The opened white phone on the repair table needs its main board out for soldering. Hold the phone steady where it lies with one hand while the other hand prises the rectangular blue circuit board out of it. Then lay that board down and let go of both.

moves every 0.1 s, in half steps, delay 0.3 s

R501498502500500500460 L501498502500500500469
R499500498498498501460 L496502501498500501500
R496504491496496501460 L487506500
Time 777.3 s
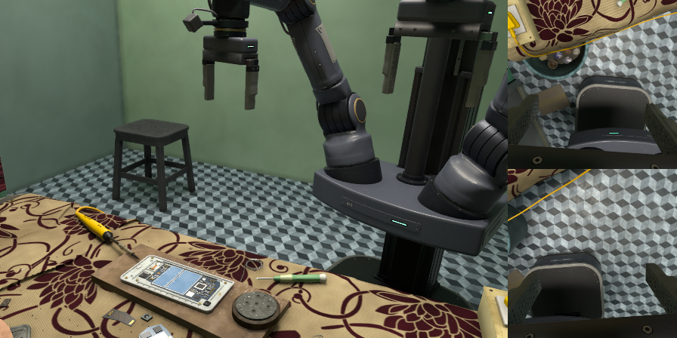C520 R489539454500600500427500569110e526485523 L564523394500600500428500569110e632480430

R487510477491490502500 L472516496495496504500
R480514460485484504460 L454526492492494506500
R473518448479478506460 L439536489489494508500
R470522440475474507460 L428540484487492510500
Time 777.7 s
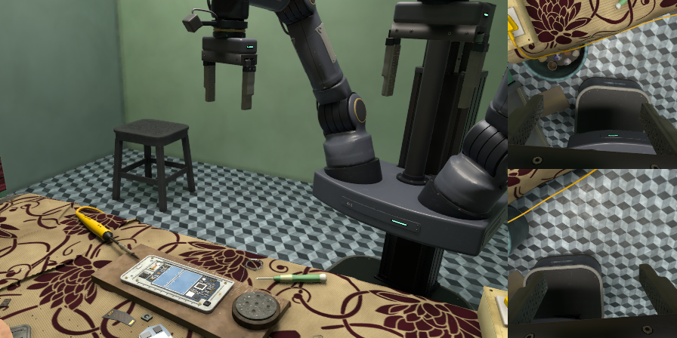C520 R488540451499600497425502566082e525485522 L561524393499600499427500568086e630481429

R469526436474474505460 L424544485486492511500
R469526433474472505462 L422544486484492509500
R468526434472472506500 L421546485484492509500
R469526436472472506500 L422544484486492511500
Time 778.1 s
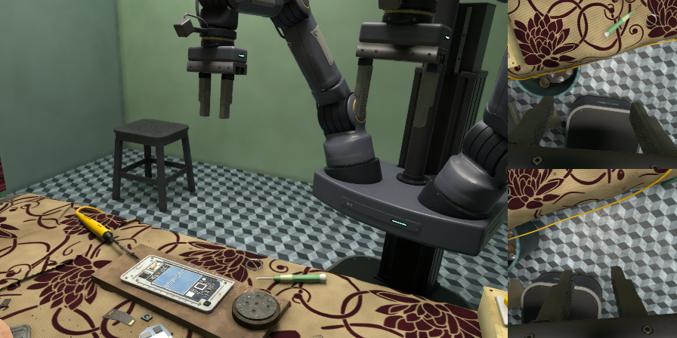C520 R481545439498598480414509551024e521489519 L546533390493599490423501564079e622483428

R471526435474472505500 L422544484486492511500
R472528433474472505500 L421546485486492511500
R473528435473474508500 L422546484486492511500
R476526435473474508500 L425544484486492511500
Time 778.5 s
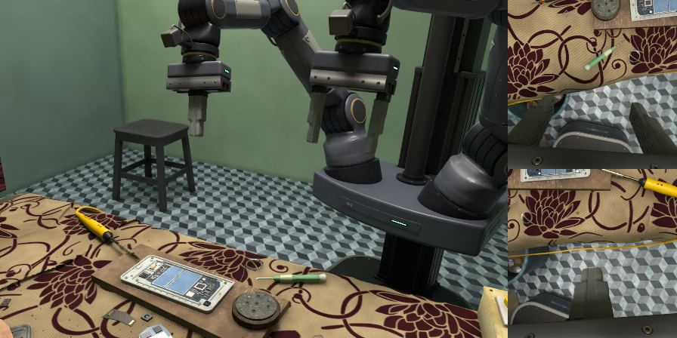C520 R475551426500593463406513532000e515493516 L531542387488597480420503560079e613486428

R477528437472472506500 L425544484486492511500
R477532437474472505500 L423546481486492511500
R480532437474472505500 L424546482486492511500
R483534435472472506500 L424548482484492512500
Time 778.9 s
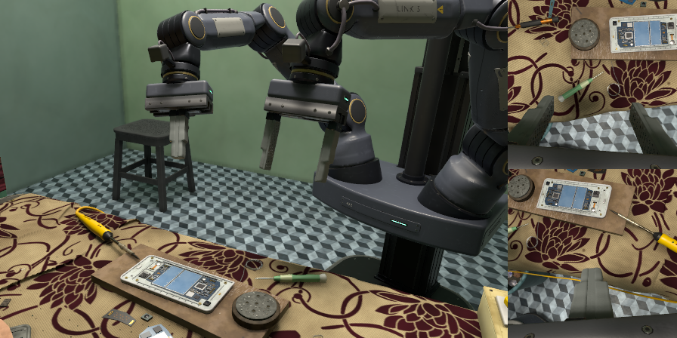C520 R469557412505584447401512510000e507502511 L514552384483594469416503554079e600492428

R483536438472472506500 L426548481484492512500
R487536440474474505500 L428546482486492511500
R490534447476476505500 L437542483487492510500
R496528458481480504500 L449534486490494507500
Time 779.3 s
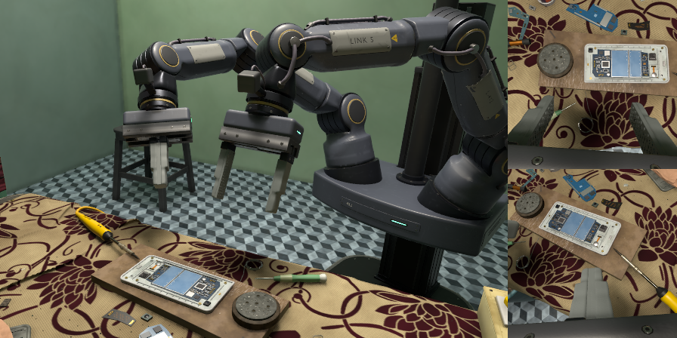C520 R464566396517571432402508484000e497521502 L495564379478588457412502548079e582505430

R500520470485486504500 L467524490492496506500
R501514482491492504500 L481516492
R502504493495496504500 L490504497497500502500
hold
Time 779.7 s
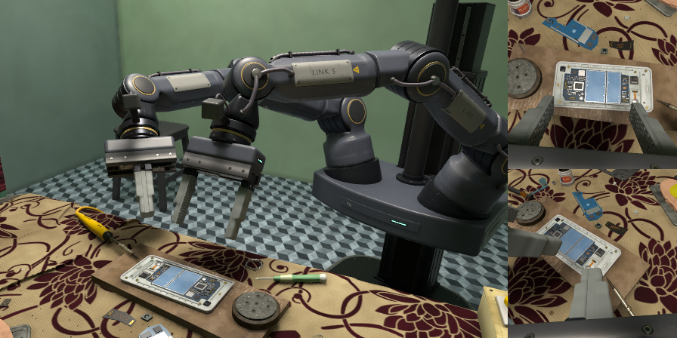C520 R462572387526561425405502468000e495536493 L483573376476583450410501544079e572519432

R503498500
hold
hold
hold
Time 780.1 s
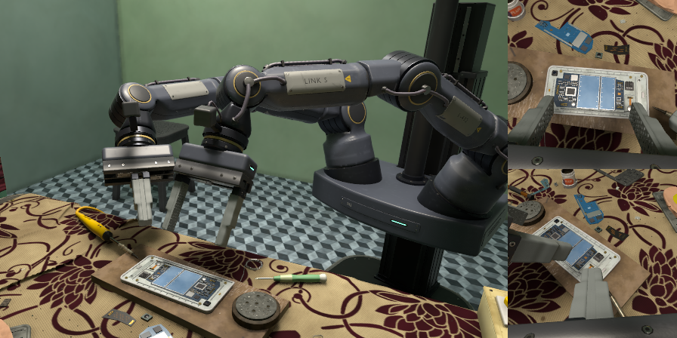C520 R462573386526560425406500467000e496538492 L482574375475582448410500543079e571521432

hold
R506496501 L506498501
hold
L504496499
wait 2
R506504495 L499506496494500505500
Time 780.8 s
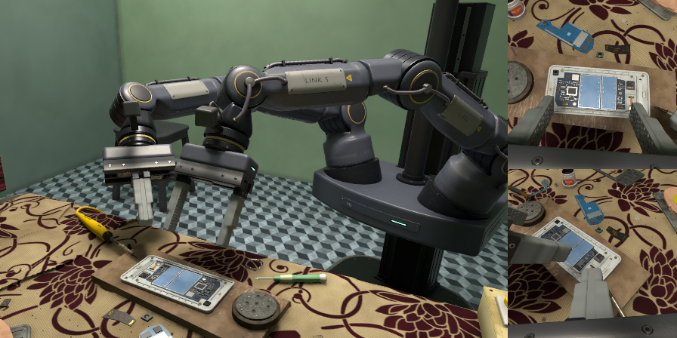C520 R462573386526560425406500467000e496537492 L482574375475582448410500544079e571520432

R508514487499502498500 L496514488488498507500
R509526476 L493524478478498511500
R510534467497504500500 L490534470471500515500
R511536469 L491534474471500515500
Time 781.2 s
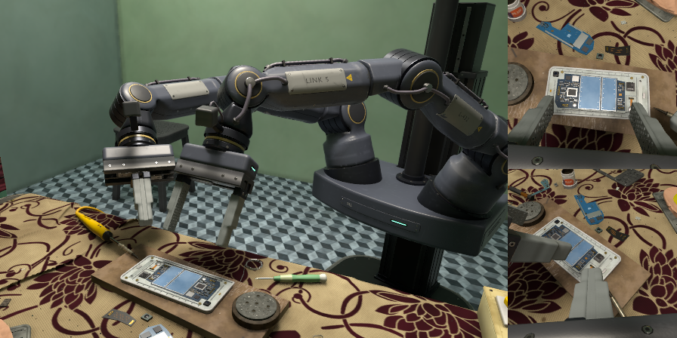C520 R463574385526560425406500467000e496538491 L482575374474580446410500543079e571519433

R509534478 L493530480474500512500
R506524488500502500500 L496520488482500509500
R504516495 L501512494489500506500
R502512499 L502506499
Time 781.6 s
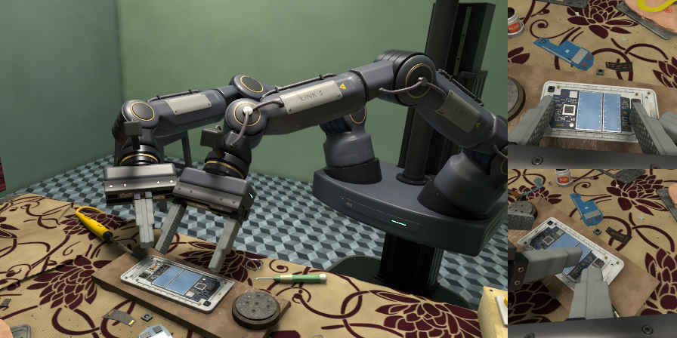C520 R464581378525559423405500469000e498544485 L479582369468565431410500543079e568521438

R503512500 L503506500498500501500
R504512502 L502504499
R504518502 L501504502
R504524502 L502504499
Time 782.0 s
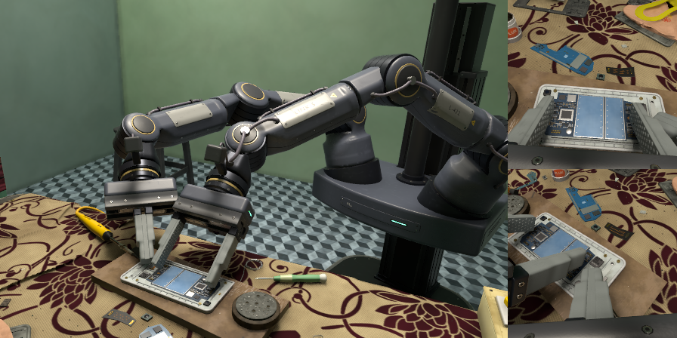C520 R464585377525559423405500470000e498546484 L479585368465559427410500543079e567522440

R504530502503500500500 L502504499
hold
hold
hold
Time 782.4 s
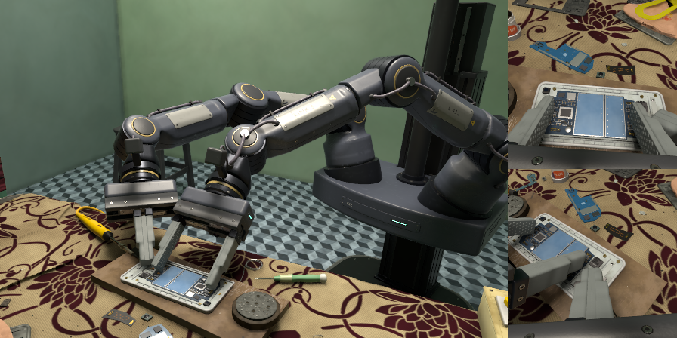C520 R464585377524557422405500470000e497547485 L479586368465559427410500543079e567523440

L503504500500500500495
hold
L501504502502500499495
L500504500
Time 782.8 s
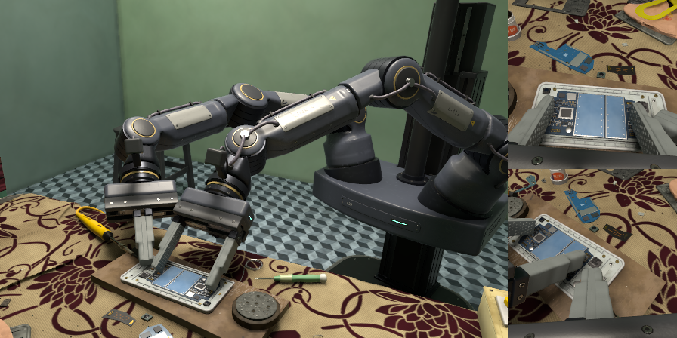C520 R464585377524556421404499470000e497547485 L479586368465558427410500543079e566523440

hold
L502504499501500502495
hold
L503504500502500499495
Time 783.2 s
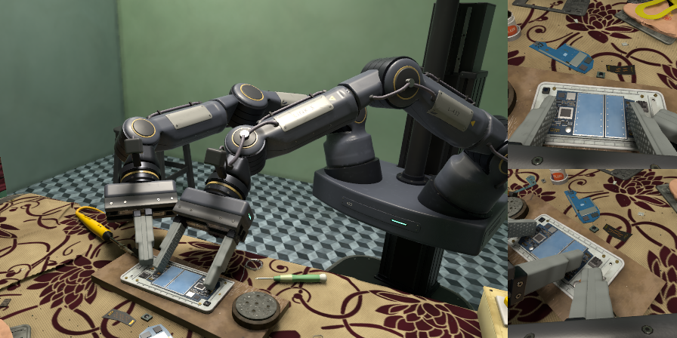C520 R464585377524556421404499470000e497547485 L479586368465559427410500543074e566523440

L504504499502500499495
hold
L503504500500500500495
hold
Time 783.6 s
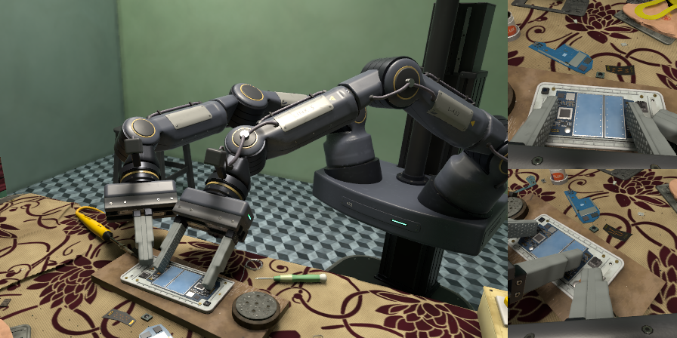C520 R464585377524556421404499470000e497547485 L479586368465558427410500543071e566523440

L503504500502500499504
hold
hold
L504500499
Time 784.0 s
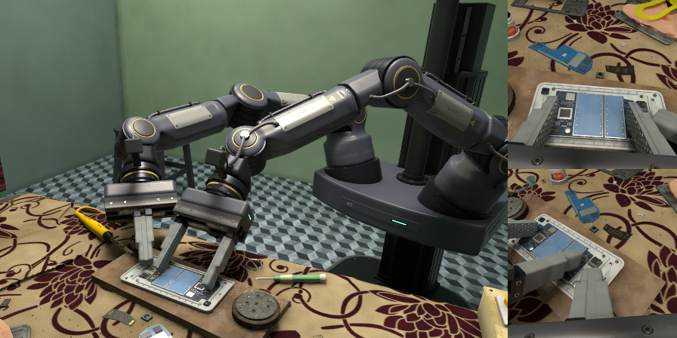C520 R464585377524556421404499470000e497547485 L479586368465558427410500543071e566523440

L504494499
L504488499
L506480498
L508472497
L509474498500500503497
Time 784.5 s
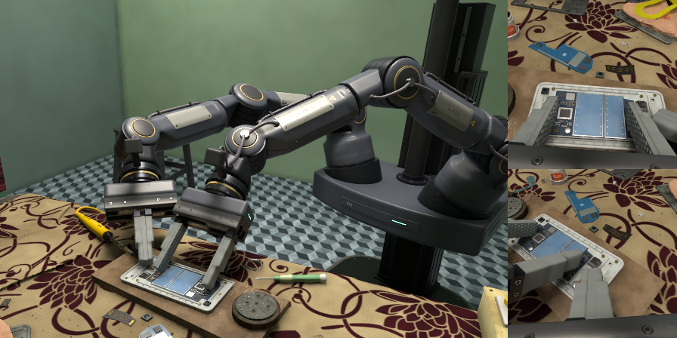C520 R464585377524556421404499470000e497547485 L479586368465559427410500543071e567523440

L506486498
L502494499500500500500
hold
R507530502
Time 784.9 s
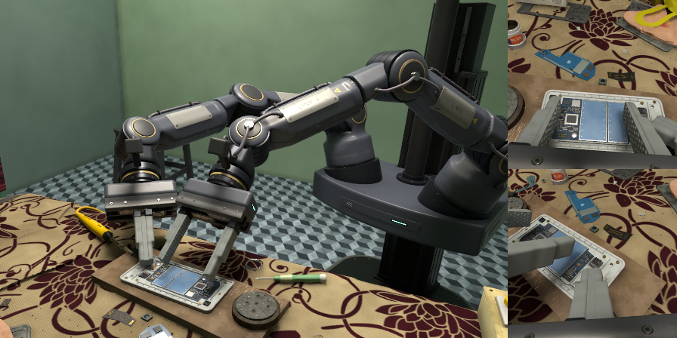C520 R464585377524556421404499470000e497547485 L480581367465558427410500543062e568520440

R503500500500500500500
hold
R500500500
hold
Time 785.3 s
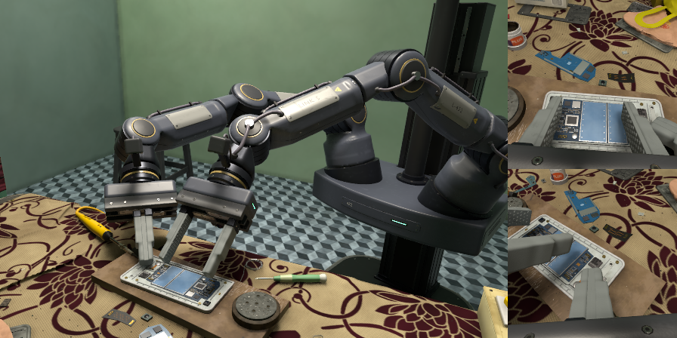C520 R464585377524556421405500470000e497547486 L480581367465559427410500543062e568520440

hold
R504496502 L501500502498500501516
R504494502 L500502503
R510494503507496502500 L497504502497500502500
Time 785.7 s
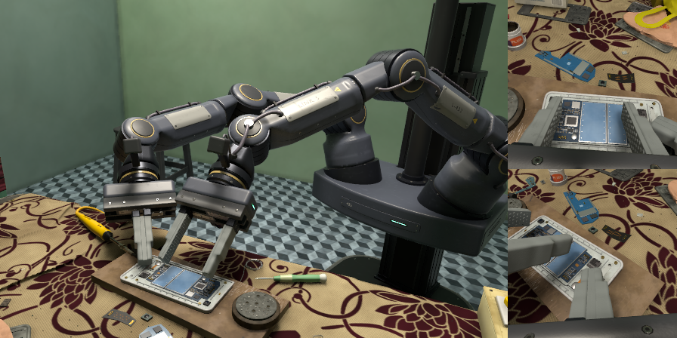C520 R464585377524556421404500470000e497547486 L480581367465559427410500543062e568519440

R515498504511492504500 L498504501
R514502502510494503500 L498506501497500502500
R507506502503498500500 L498506501
R504508502 L500508503
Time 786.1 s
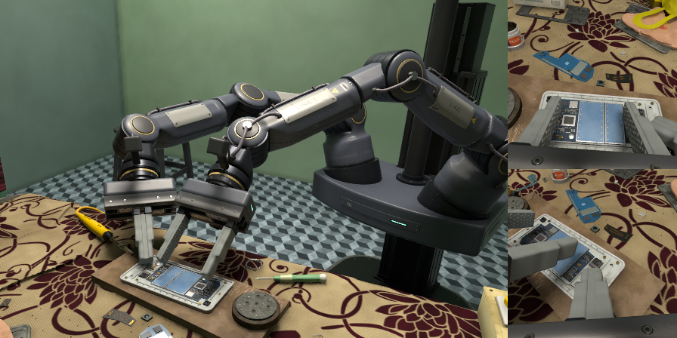C520 R465584377525559423405500468000e498546485 L479582367464557426410500543072e568520441

R502514503 L501508502
R504522502 L503510500
R504532502 L502510499
R504540502 L500510500
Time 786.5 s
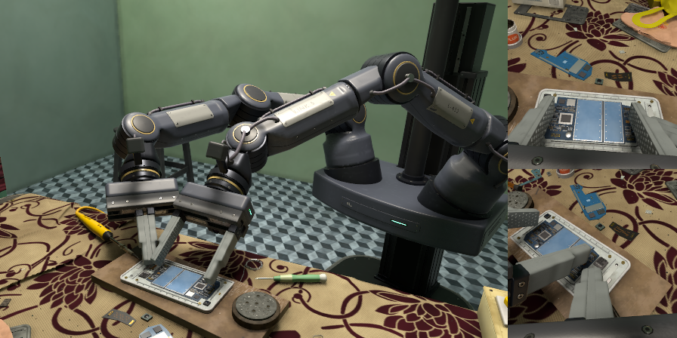C520 R466585377526560424406499467000e499547483 L479583368464556425410500543078e567522442

R502546503 L500508500
R504550505 L502508499
R505552504 L502506499
hold
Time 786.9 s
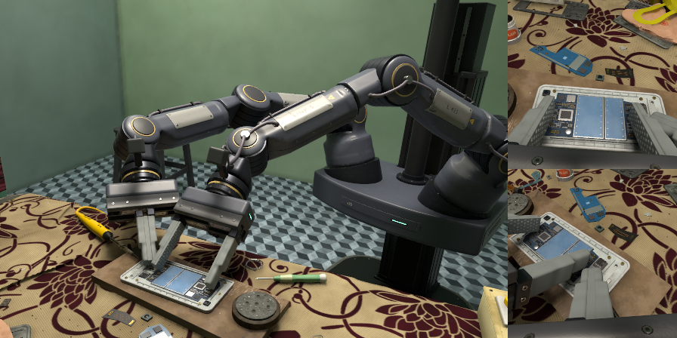C520 R465585377526558423406499467000e499547483 L479585368464556425410499543078e566523442

hold
hold
R508552504 L499504498500500500495
hold
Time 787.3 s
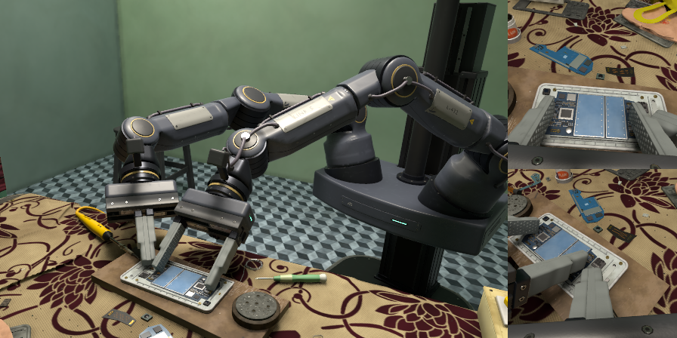C520 R465585377526557422405499467000e498548483 L479586368464556425410500543078e566523442

L500504500502500499495
hold
L502504499500500500495
hold
L502504499502498499495
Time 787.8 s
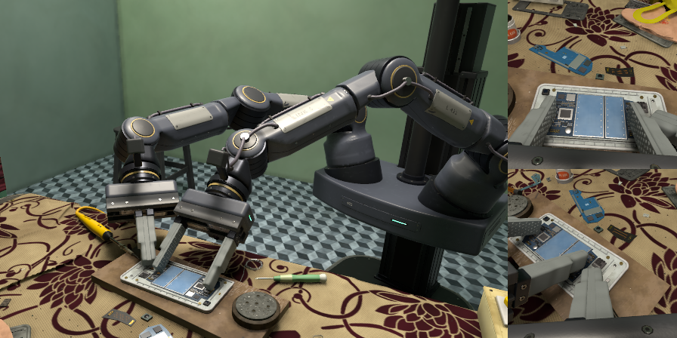C520 R465585377526556422405499467000e498548484 L479586368464556425410500543073e566524442

hold
L502504499503500500495
hold
L502504499500500500504
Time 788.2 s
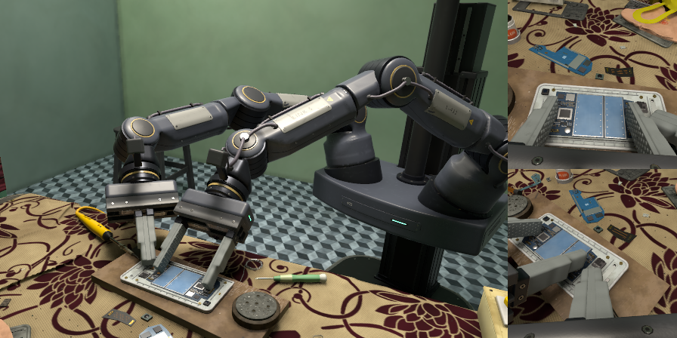C520 R465585377526556422405499467000e498548484 L479586368464555425410500543071e566524442

hold
hold
L502500499
L502498499
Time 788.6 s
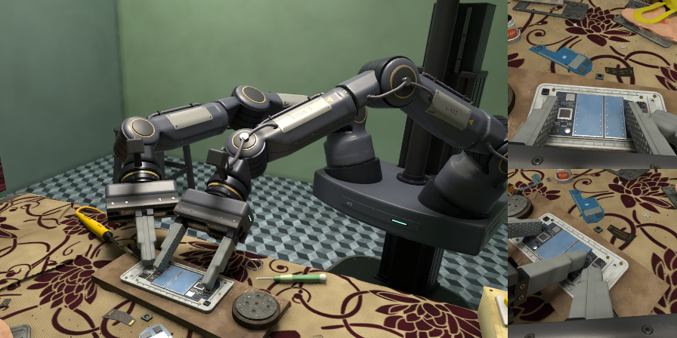C520 R465585377526556422405499467000e498548484 L479586368464555425410500543071e565524442

L502494499
L502492499
L502490499
L502488499
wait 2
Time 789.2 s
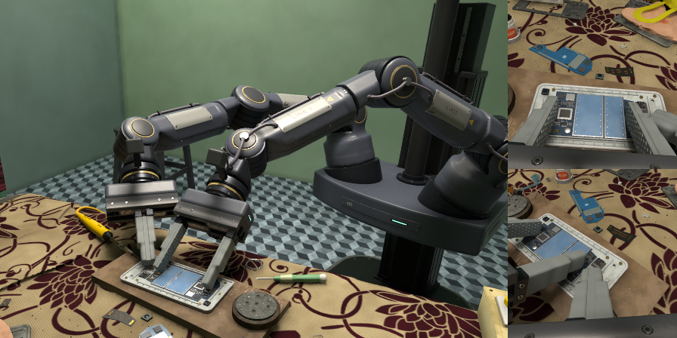C520 R465585377526556422405499468000e498548484 L479586368464556425410500543071e566523442

hold
L500486497
L499484498
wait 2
L501502502500500500497
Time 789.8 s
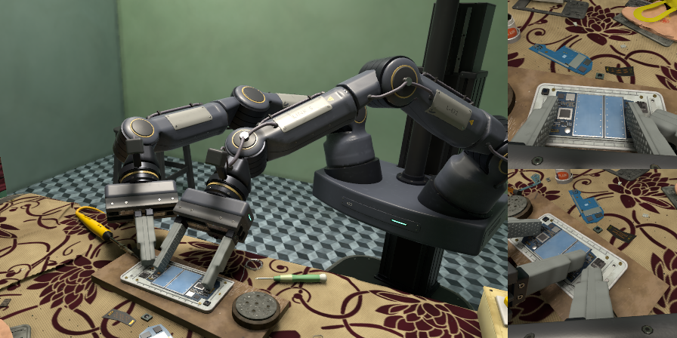C520 R465585377526556422405499467000e498548484 L479586368465556425410500543071e566523442

L500502500
hold
R500500500500500500500
L500500500
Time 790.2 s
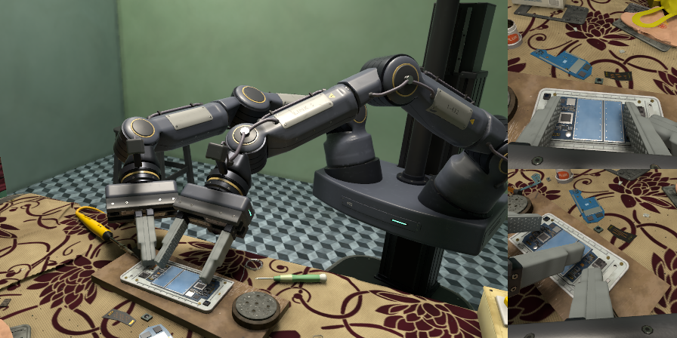C520 R465585377526557422405499467000e498548484 L478583368464555425410500543065e566523442

hold
hold
hold
R504498502 L503498500498500501514
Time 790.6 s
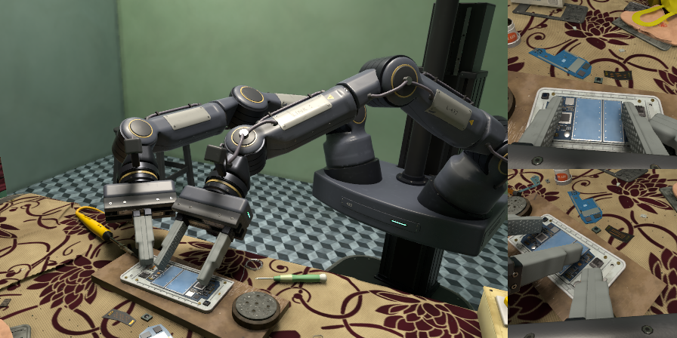C520 R464585376526555421405499468000e498548484 L478584367464556425410500543062e566523442

R506496501 L504500499497500502500
R511496502504494505500 L504500499497500502500
R515496504506490508500 L504500499497500502500
R512502503 L503498500496500501500
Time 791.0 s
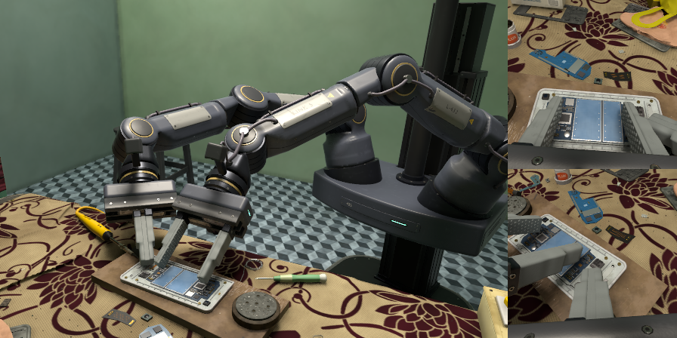C520 R465585377526556422405499467000e498547484 L478583368464555424410500543062e566522443

R507506502 L503500500496500501500
R504512502 L503502500
R503520500 L503506500
R503530500 L501508502
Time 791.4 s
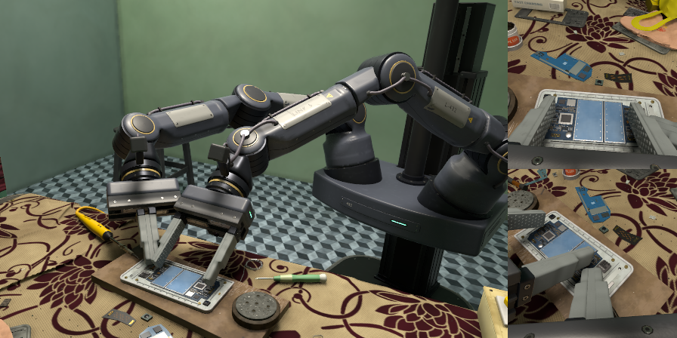C520 R467585377528559425407497463000e499547483 L478583367463552423410500543076e566522445

R502540503 L502510499
R504548505 L502510499
R505556504 L500510497
R507558502 L499508498
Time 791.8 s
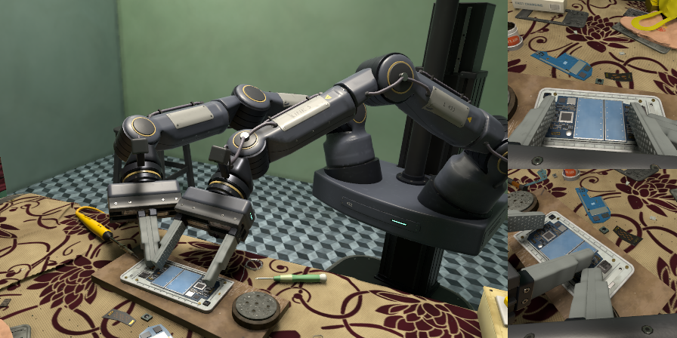C520 R466585376527557423407496464000e499547483 L479584368463551423410500543076e565523445

R507560502 L500508497
L502508499
hold
hold
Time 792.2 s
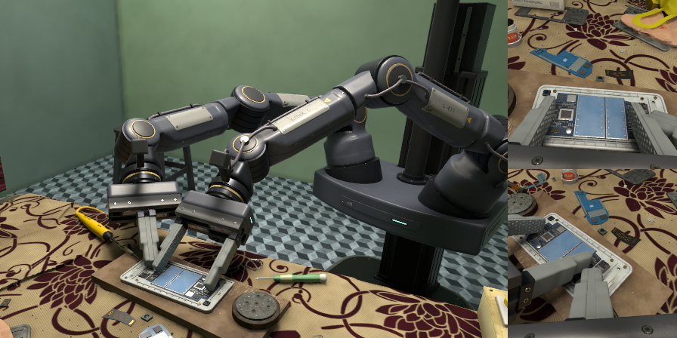C520 R466585377527555421407495464000e498548484 L479586368463551422410500543076e565524445

hold
L502508499502500499493
hold
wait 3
L502508496502498499493
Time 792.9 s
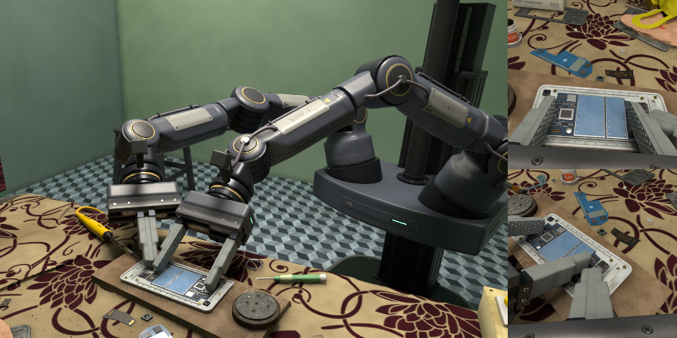C520 R466585376527555421407495464000e498549484 L479586368463551422410500543076e565524445

hold
hold
hold
hold
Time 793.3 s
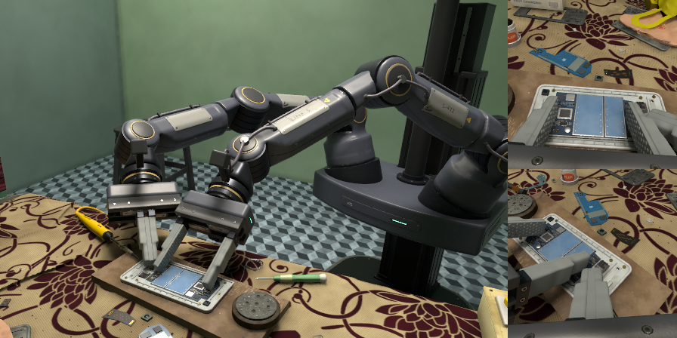C520 R466585377527555421407495464000e498549484 L478586368463551422410500543071e565524445

L502504496
L500498497502500499500
L500496497
L500492497
L499490498498500501500
L499488498
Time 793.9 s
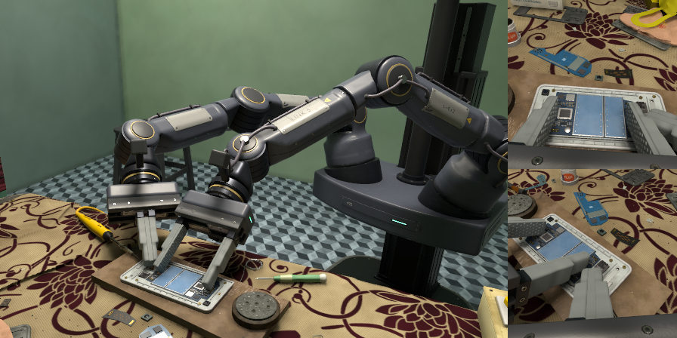C520 R466585376527554421407495464000e498549484 L478586368463552423410500544071e565524445

hold
hold
hold
hold
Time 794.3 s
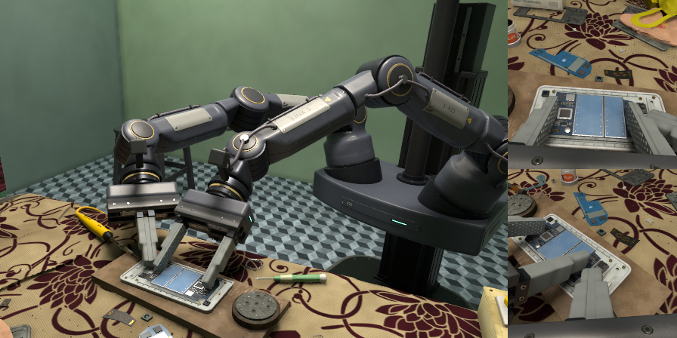C520 R466585376528555421407495464000e498549484 L478583368463551423410500544071e565523445

hold
hold
L499504498
L496506498
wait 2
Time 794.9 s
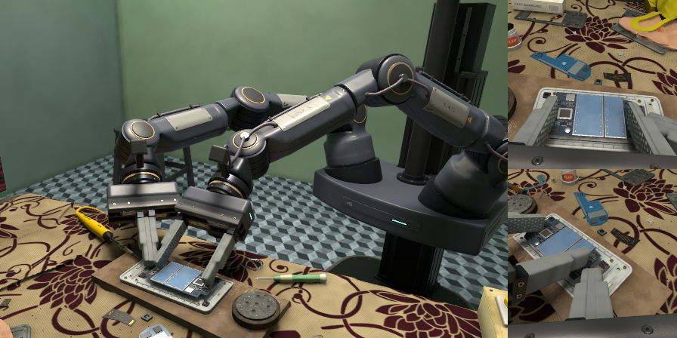C520 R466585376527555421407495464000e498549484 L478584368463551423410500544071e565524445

hold
R508558504 L504496499
R508554504 L510488503
R508550504 L517482520
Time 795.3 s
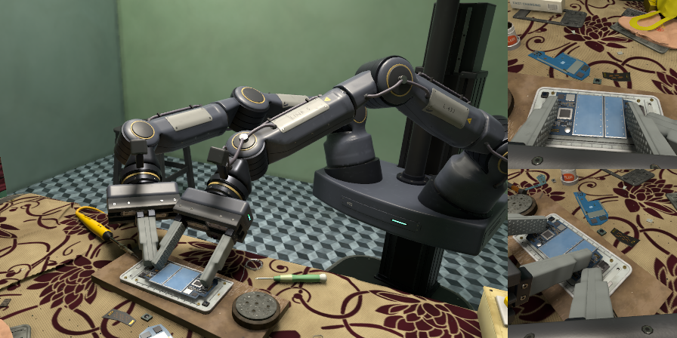C520 R466585376527555421407495464000e498549484 L478584368463551423410500544071e565524445

R508548504 L526482538
R508544504 L531488554
R508540504 L528498567
R507538502 L524510572
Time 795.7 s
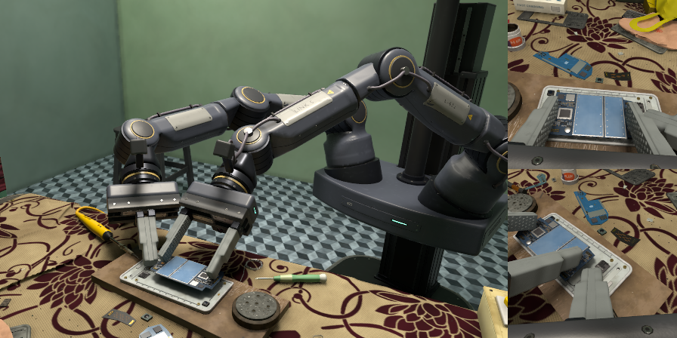C520 R466585377528555421407496464000e498548484 L481581372462551423410500544071e567518450

R507534502 L518522570
R507530502 L508530557
R507528502 L501534542
L498530524
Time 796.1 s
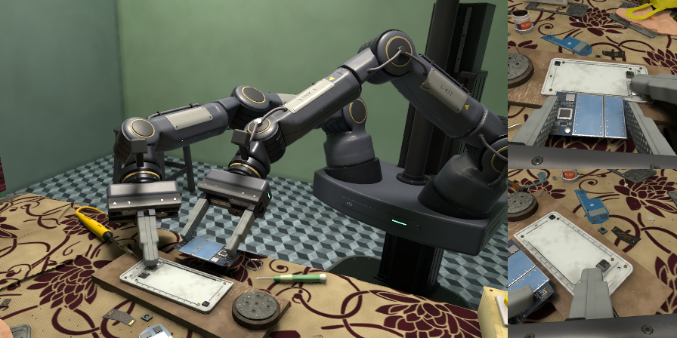C520 R466585377528556422407496464000e498548483 L486583387462551423410500544071e569513463

L497520512
L498512504
L500510500
R504526502 L502508499
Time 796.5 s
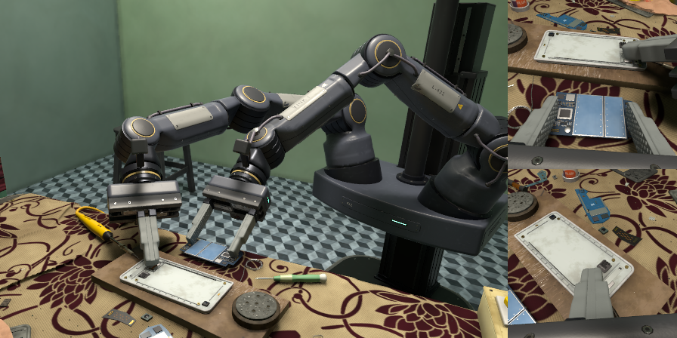C520 R466585377528557423407496464000e499548483 L486589393463551422410500544071e567516468

L502506499
L502508499503500500500
hold
hold
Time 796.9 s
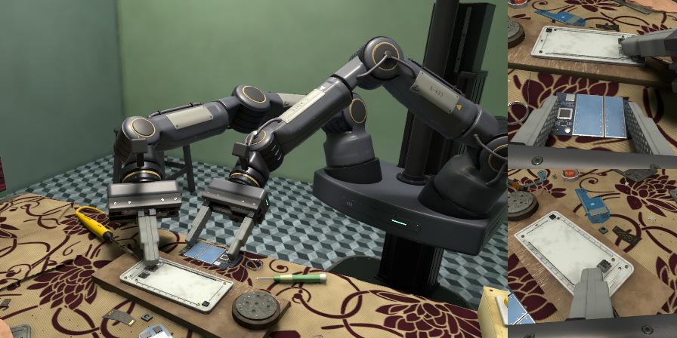C520 R466585377528557423407496464000e499548483 L486590393463551422410500544071e567517468

L502500499500500500500
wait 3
R505520504 L502500499500500500510
R505512504 L502500499500500500506
R504506502
R506500501
R506498501
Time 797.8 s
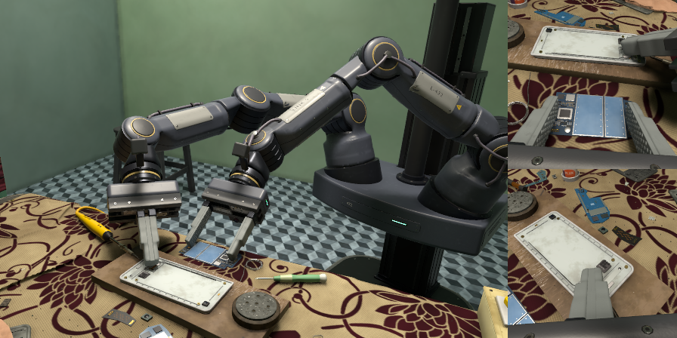C520 R466585377528558423407496464000e499547483 L486590393463551422410500544071e567517468

hold
hold
hold
hold
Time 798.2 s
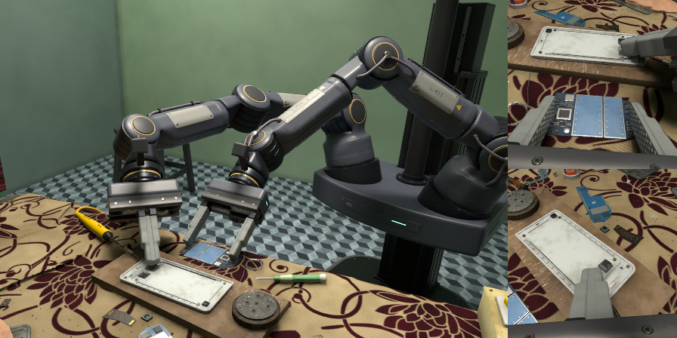C520 R467585377528559424407497463000e499547483 L486590393463551422410501544077e567517469

hold
R501484502500500500540 L503496500504500499513
R498466507500500500540 L504492502510500497500
R490442520500500500540 L509474506518500494500
R478426534500500500540 L512458513523500490500
R466418548500500500540 L518450517526500488500
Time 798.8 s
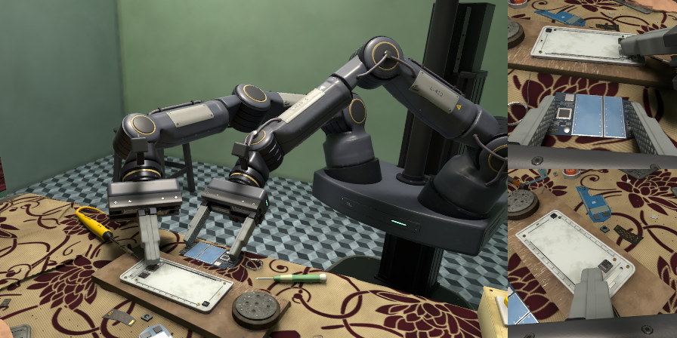C520 R466583377528559424407497463000e500545482 L486589393463553423410500544077e568515466

R464430552500500500540 L523452520528500487500
R473452543500500500535 L528456524528500487500
R483470530 L528458527526500488500
R495488514 L521472522518500491500
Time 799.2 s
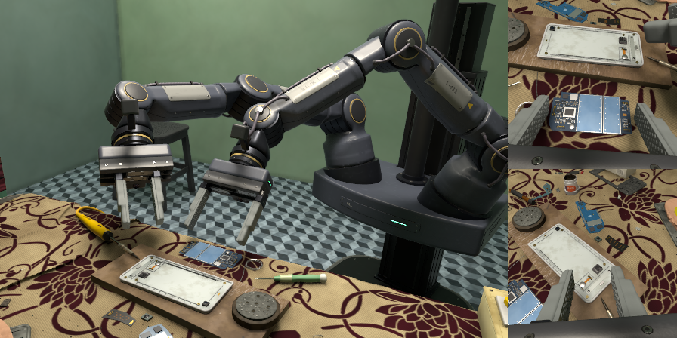C520 R460568385528559424407497463052e499540484 L488581396468567434410500544090e576504454

L515484514511500494500
L509492506506500498500
hold
hold
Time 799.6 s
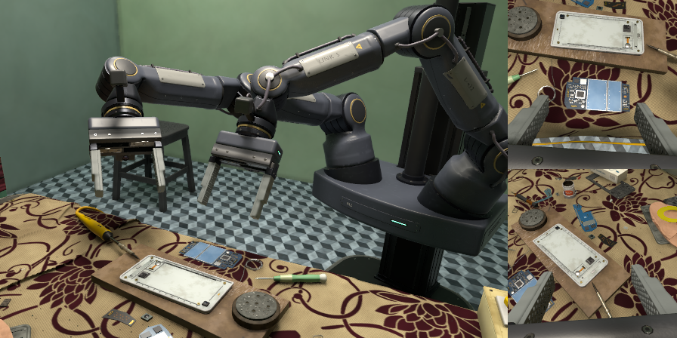C520 R456562390528559424407497463080e501541482 L493574401473580446410500544090e581499448

hold
hold
R504498502
L504496499
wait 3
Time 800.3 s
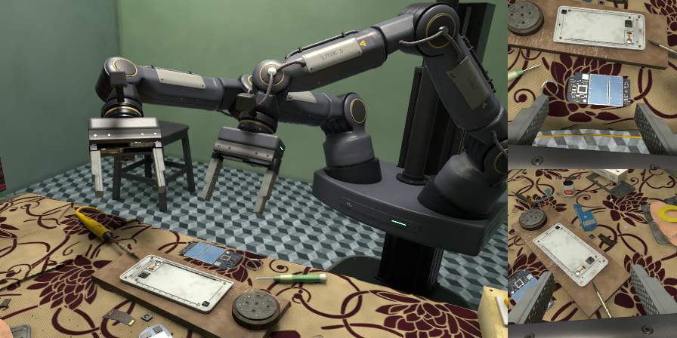C520 R456562390528559424407497463080e501541482 L494573401474581447410499544090e582498448

hold
hold
hold
hold
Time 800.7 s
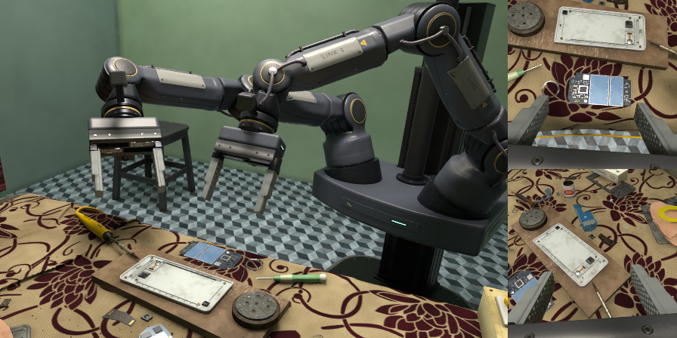C520 R456562390528559424407497463080e501541482 L494573401474581447410499544090e582498448

hold
hold
hold
hold
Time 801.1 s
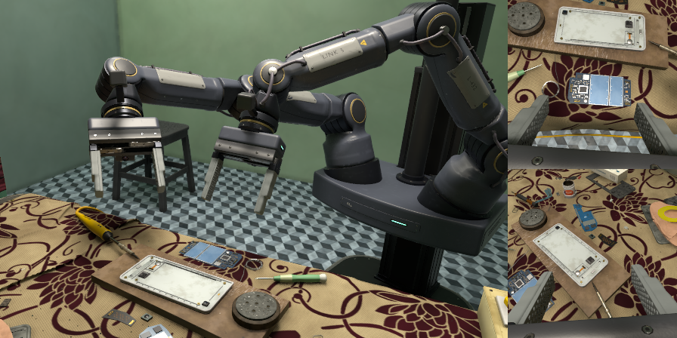C520 R456562390528559424407497463080e501541482 L494573401474581447410499544090e582498448

hold
hold
hold
hold
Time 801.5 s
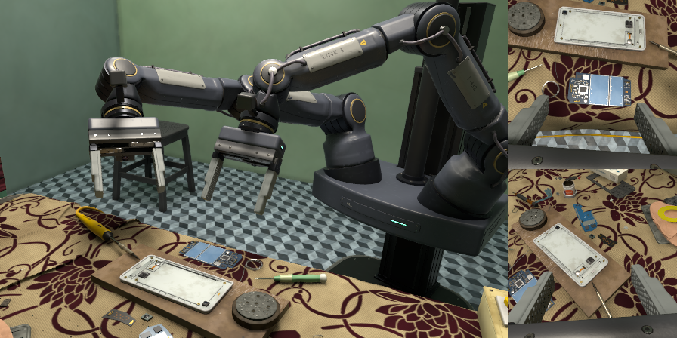C520 R456562390528559424407497463080e501541482 L494573401474581447410499544090e582498448

done
